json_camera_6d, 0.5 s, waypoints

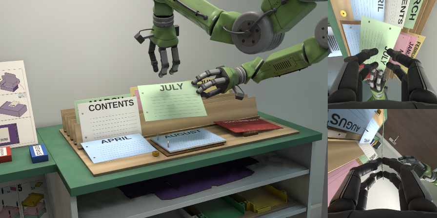R 110 -70 1299, -89 27 -38, 19 -54 -82, 0, tips 18 -5 145, 18 5 146, -18 6 145, -18 -4 146. L 0 -123 1212, 1 81 58, -47 -51 72, 18, tips 18 17 147, 18 -17 147, -18 -17 147, -18 17 147. Base. Camera 1257, -3 -97 -25
{"right": {"position": [0.110, -0.070, 1.299], "rotation": [0.425, 0.798, -0.428, 0.186, -0.539, -0.821], "gripper": 0.000, "thumb": [0.018, -0.005, 0.145], "index": [0.018, 0.005, 0.146], "middle": [-0.018, 0.006, 0.145], "ring": [-0.018, -0.004, 0.146]}, "left": {"position": [0.000, -0.123, 1.212], "rotation": [-0.884, 0.276, -0.377, -0.467, -0.511, 0.722], "gripper": 0.018, "thumb": [0.018, 0.017, 0.147], "index": [0.018, -0.017, 0.147], "middle": [-0.018, -0.017, 0.147], "ring": [-0.018, 0.017, 0.147]}, "base": [0.000, 0.000, 0.000]}

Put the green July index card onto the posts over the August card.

{"right": {"position": [0.130, -0.042, 1.293], "rotation": [0.462, 0.504, -0.730, -0.005, -0.821, -0.571], "gripper": 0.000, "thumb": [0.018, 0.025, 0.124], "index": [0.018, -0.038, 0.110], "middle": [-0.018, -0.035, 0.111], "ring": [-0.018, 0.038, 0.110]}, "left": {"position": [-0.001, -0.122, 1.211], "rotation": [-0.884, 0.276, -0.377, -0.467, -0.510, 0.722], "gripper": 0.018, "thumb": [0.018, 0.017, 0.147], "index": [0.018, -0.017, 0.146], "middle": [-0.018, -0.017, 0.146], "ring": [-0.018, 0.017, 0.147]}, "base": [0.000, 0.000, 0.000]}
